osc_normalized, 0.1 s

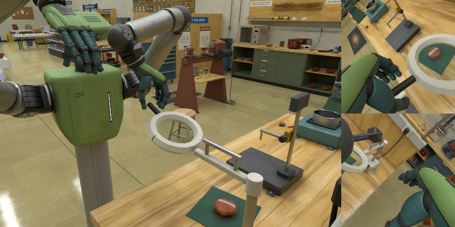R 438 -107 541, 0 0 -100, 93 37 0, 96, tips 15 -12 123, 21 106 124, 4 106 125, -13 107 122, -28 104 102. L 409 103 389, 5 -11 -99, -12 -99 11, 44, tips 15 -18 124, 21 -77 126, 4 -77 125, -13 -77 121, -27 -78 109. Camera 1044 -257 647, -77 52 -37, 56 83 0

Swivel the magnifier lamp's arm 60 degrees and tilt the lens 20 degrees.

[0.000, 0.000, 0.000, 0.000, 0.000, 0.000, -1.00, 0.000, 0.000, 0.000, 0.000, 0.000, 0.000, 0.000, 0.000, 0.000, 0.000, 0.000, 0.000, 0.000, 0.000, 0.000, 0.012, 0.044, 0.121, 0.000, 0.000, 0.000, -0.24, 0.000, 0.000, 0.000, 0.000, 0.000, 0.000, 0.000, 0.000, 0.000, 0.000, 0.000, 0.000, 0.000, 0.000, 0.000]
